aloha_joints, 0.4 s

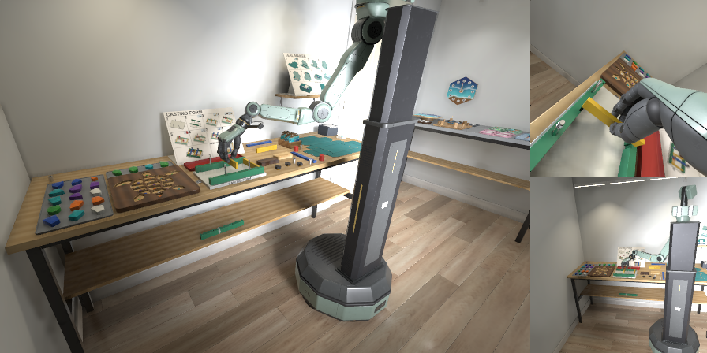R joints -66 23 76 19 -60 -33, 281 632 88, 4 10 -99, -7 99 9, 5, tips 20 42 148, 31 67 150, 7 66 150, -14 52 67. Torso joints 789. Base. Camera -779 1112 488, 77 -50 -39, -54 -84 1
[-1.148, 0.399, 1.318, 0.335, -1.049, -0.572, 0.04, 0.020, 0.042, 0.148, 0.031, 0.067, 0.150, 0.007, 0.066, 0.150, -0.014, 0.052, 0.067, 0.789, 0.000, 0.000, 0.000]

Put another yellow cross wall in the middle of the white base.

[-1.146, 0.397, 1.304, 0.342, -1.030, -0.580, 0.00, 0.020, 0.058, 0.143, 0.029, 0.058, 0.147, 0.007, 0.056, 0.145, -0.014, 0.052, 0.067, 0.789, 0.000, 0.000, 0.000]
